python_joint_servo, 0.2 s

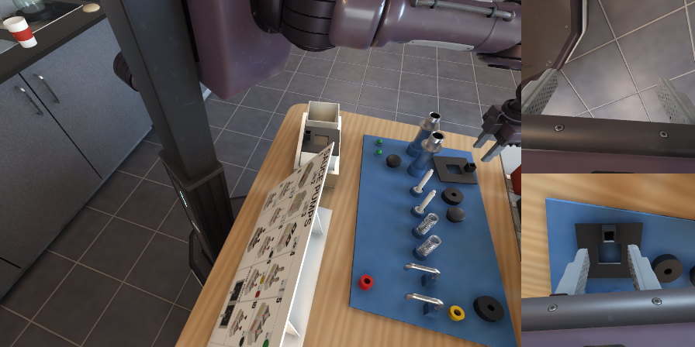R joints 83 49 -113 49 -65 15 -44, 544 -488 883, -1 1 -100, -67 -74 0, 42. L joints -38 4 16 68 -15 -31 -3, 61 329 544, 0 0 -100, 0 100 0, 110. Torso joints 811. Base. Camera -268 -519 1478, 38 50 -78, 77 -63 -3
right.servo_j([1.449, 0.850, -1.971, 0.849, -1.142, 0.259, -0.767])
right.gripper.move(0.042)
left.servo_j([-0.665, 0.062, 0.280, 1.189, -0.257, -0.538, -0.052])
left.gripper.move(0.110)
torso.move(0.811)
base.move(0.000, 0.000, 0.000)

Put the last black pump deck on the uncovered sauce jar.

right.servo_j([1.392, 0.807, -1.968, 0.764, -1.100, 0.283, -0.753])
left.servo_j([-0.665, 0.063, 0.281, 1.188, -0.257, -0.536, -0.053])
